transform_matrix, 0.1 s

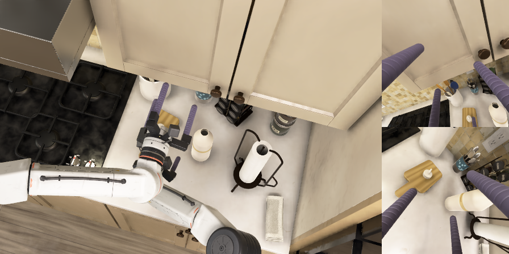R 723 -86 174, 81 -4 -59, 59 -3 81, 116. L 721 -112 564, 100 0 0, 0 -96 -26, 116. Camera 227 -258 1582, 39 7 -92, 27 -96 4
right matrix: 0.044 0.588 0.808 0.723 0.999 -0.026 -0.036 -0.086 0.000 0.809 -0.588 0.174; gripper: 0.116
left matrix: -0.002 -0.001 1.000 0.721 -0.263 -0.965 -0.002 -0.112 0.965 -0.263 0.002 0.564; gripper: 0.116

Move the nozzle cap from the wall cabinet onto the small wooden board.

right matrix: 0.045 0.588 0.808 0.722 0.999 -0.025 -0.037 -0.086 -0.001 0.809 -0.588 0.174
left matrix: 0.002 0.003 1.000 0.709 -0.263 -0.965 0.003 -0.076 0.965 -0.263 -0.001 0.575
